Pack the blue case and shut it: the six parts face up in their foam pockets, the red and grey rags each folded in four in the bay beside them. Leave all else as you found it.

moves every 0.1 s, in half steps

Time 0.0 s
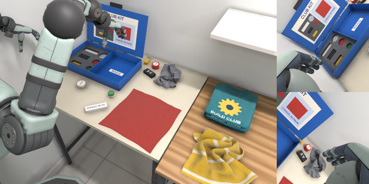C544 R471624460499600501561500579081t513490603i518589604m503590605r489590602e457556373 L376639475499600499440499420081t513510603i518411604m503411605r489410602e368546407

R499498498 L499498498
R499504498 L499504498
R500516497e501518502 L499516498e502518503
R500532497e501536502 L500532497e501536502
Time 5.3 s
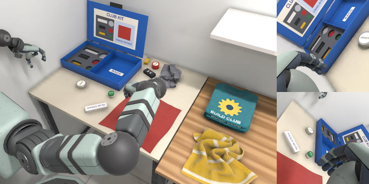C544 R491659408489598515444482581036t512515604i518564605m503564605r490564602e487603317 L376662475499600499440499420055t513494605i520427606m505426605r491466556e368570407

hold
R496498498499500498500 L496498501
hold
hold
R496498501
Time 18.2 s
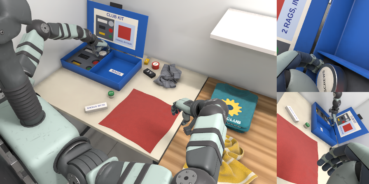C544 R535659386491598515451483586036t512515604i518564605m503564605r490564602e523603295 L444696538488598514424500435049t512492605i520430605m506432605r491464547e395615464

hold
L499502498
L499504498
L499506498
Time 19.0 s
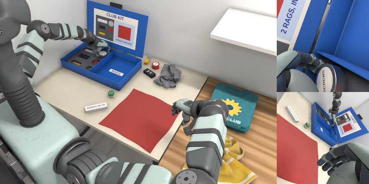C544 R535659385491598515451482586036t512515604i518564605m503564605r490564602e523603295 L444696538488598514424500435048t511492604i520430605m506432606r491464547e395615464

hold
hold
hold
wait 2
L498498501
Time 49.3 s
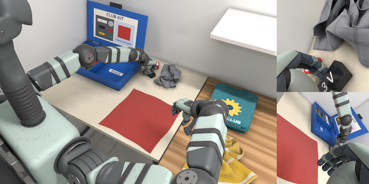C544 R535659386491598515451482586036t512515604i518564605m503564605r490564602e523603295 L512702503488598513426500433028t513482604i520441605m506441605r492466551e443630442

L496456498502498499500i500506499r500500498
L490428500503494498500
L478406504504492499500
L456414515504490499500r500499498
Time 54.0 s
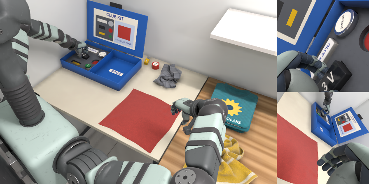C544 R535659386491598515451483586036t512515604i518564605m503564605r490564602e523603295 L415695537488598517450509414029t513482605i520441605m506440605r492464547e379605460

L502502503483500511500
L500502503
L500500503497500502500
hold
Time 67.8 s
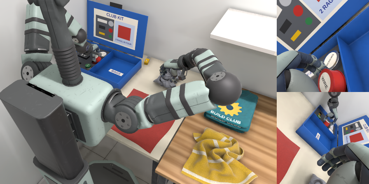C544 R531666450490599509427486567036t512515604i518564605m503564605r490564602e554601363 L436690522502599516483516403035t513485605i520437605m505438606r492464547e402586478

L495504504508500519500e547504499
L491504507509500528500
L489504506509500528500
L490502503507500522500
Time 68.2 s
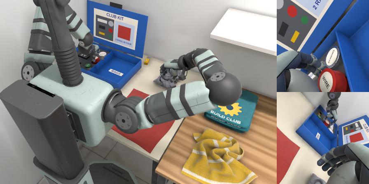C544 R531666450490599509427486567036t512515604i518564605m503564605r490564602e554601363 L434691523485596522480519404035t514486605i520437605m505439605r492464547e414587477

L494500502506500513500
L496500501
hold
hold
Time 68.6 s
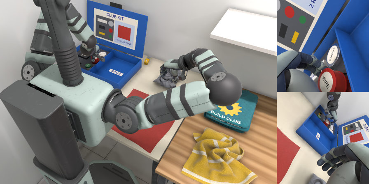C544 R531666450490599509427486567036t512515604i518564605m503564605r490564602e554601363 L434691524479595524479520404035t514486605i520437605m505439605r492464547e418588476

L494500502496502488500
L491502505491502479500
L490506503494502482500
L493510501
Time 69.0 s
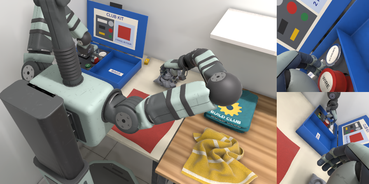C544 R531666450490599509427486567036t512515604i518564605m503564605r490564602e554601363 L433692524489597521480518404035t514486605i520437605m505439605r492464547e408588479

L499510498
L502508499t499488498
L499506496
L497504492
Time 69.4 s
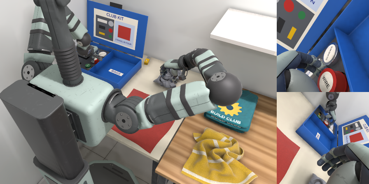C544 R531666450489599509427486567036t512515604i518564605m503564605r490564602e554601363 L433694524489597521479518404035t513486605i520437605m505439605r492464547e409589480

L495502494496500501500
L498502497493500501500
L498504504488500501500
L499506506485500504500
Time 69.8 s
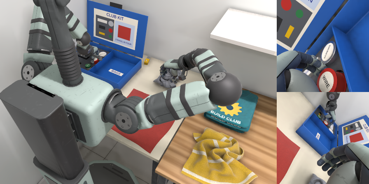C544 R531666450490599509427486567036t512515604i518564605m503564605r490564602e554601363 L433695524488598516479513403035t513486605i520438605m505439605r492464547e407589480

L498506507482500504500
L499506506482500504500
L498504504488500501500
hold
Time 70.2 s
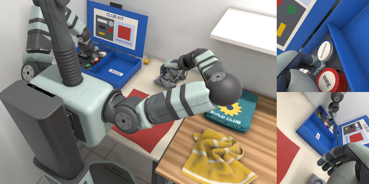C544 R531666450490599510427486567036t512515604i518564605m503564605r490564602e554601363 L433695525486599505479502402035t512486605i520438605m505439605r492464547e404589480

L497506500t502488498
hold
hold
hold
L499500498
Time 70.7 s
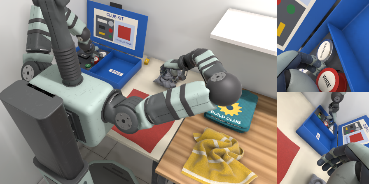C544 R531666450490599510427486567036t512515604i518564605m503564605r490564602e554601363 L433696525486599505479502402035t513486605i520438605m505440605r492464547e404589481

L499494498
L500494497
L502496496
L505498496
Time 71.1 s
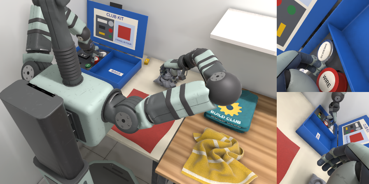C544 R531666450490599509427486567036t512515604i518564605m503564605r490564602e554601363 L433695524486599505479502402035t513486604i520438605m505439605r492464547e404588480

hold
L502502499
L500504500
L497504500
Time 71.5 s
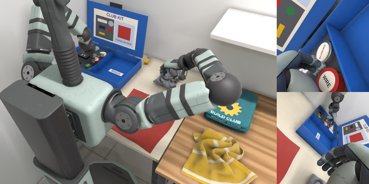C544 R531666450490599509427486567036t512515604i518564605m503564605r490564602e554601363 L434696524486599505479502402035t513486605i520438605m505440605r492464547e405589480

L497504500
L497504500
hold
L496504501
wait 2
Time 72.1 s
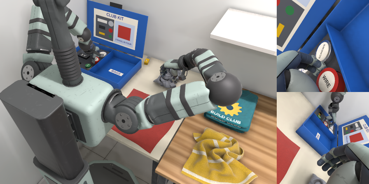C544 R531666450490599510427486567036t512515604i518564605m503564605r490564602e554601363 L434696524486599505479502402035t514487604i520438605m505440605r492464547e405589480

L497502500499500498500
L497502500498500494500
L496500501497500490500
L496500501496500488500
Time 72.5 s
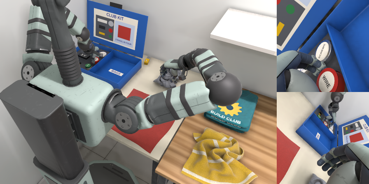C544 R531666450490599509427486567036t512515604i518564605m503564605r490564602e554601363 L434696524490599503479501402035t513487604i520438605m505440605r492464547e402589481

L494502502494500487500t500488498
L494502502496500488500
L494502502498500491500
hold
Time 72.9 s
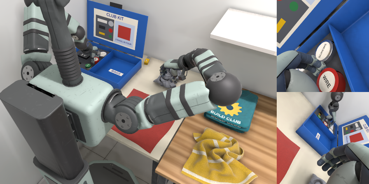C544 R531666450490599509427486567036t512515604i518564605m503564605r490564602e554601363 L434696524498600500479500402035t514487604i520438605m505440605r492464547e395590482

hold
hold
Rt500497501i500504501m500501501r500499500
Rt500490502i501511502m500507502r500488495
Rt500481500i502520500m501516501r501475481
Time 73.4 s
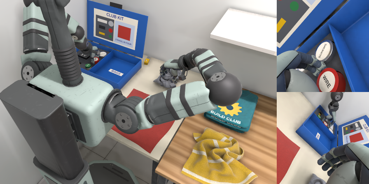C544 R531666450490599509427486567044t512511605i518569607m503566606r490560601e554601363 L434696524498600500479500402035t514487604i520439605m505440605r492464547e395590482

Rt501479498i502519498m502521500r502473465
Rt501484497i501513497m502518498r502484463
Rm501510499r501495474
Ri500503499 Lt498488498i500505499m500503498
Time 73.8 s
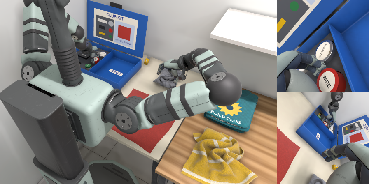C544 R531666450490599509427486567081t513491603i520588604m505588605r492534560e554601363 L434696524498600500479500402035t514487604i520439605m505440605r492464547e395590482

Rt500499500r500500495
hold
hold
hold
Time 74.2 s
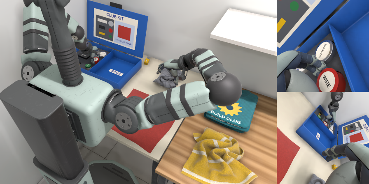C544 R531666450490599509427486567081t513489603i520589604m505589605r492534555e554601363 L434696524498600500479500402035t513487604i520439605m505440604r492464547e395590482

hold
R489504521502498499500t500502501i500494502m500499500 Lt499491499i499503500m500503500
R482510545503496498500t500505501i500491501m500495499 L497500500t500497500i500501500m500501500
R474516571505494496500t500508501i500489501m500492500 Lt500501500i500500499m500500499
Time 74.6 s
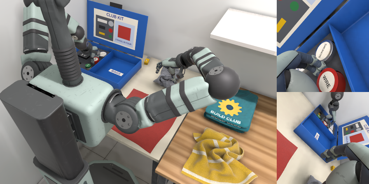C544 R529668456490599510425486565079t513492604i520582606m505586605r492534555e554600368 L434696524498600500479500402036t513487604i520438605m505439605r492464547e395590482

R470518587506494495500t500510501i500489500m500490500 L497498500i500499500m500500499
R466522593508492494500t500510501i500490500m500489501 L497496500t500501500m500499500
R469522593508492494500t500507500i500489500m500489500 L497496500500500500500i500499500m500498500
R474522594508492494500t500504499i500495500m500489500 L499496498t500503500i500497500m500497500
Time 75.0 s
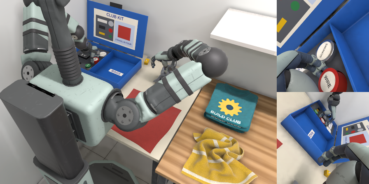C544 R523672476494599514421486560054t513504606i520568606m505573606r492534555e552599388 L433696525498600500479500402039t513489604i520437605m505438604r492464547e395590481

R480522594508494494500t500503499i500496500m500493500 L499492498t500506500i500493500m500492501r500501502
R489524595508496497500t500506499i500497500m500495500 L500470497t500507500i500491500m500490501r500502505
R493524595t500509500m500496500 L499446496t500504500i500493500m500491501r500502505
R500526594t500502500i500497500 L498418491r500501505
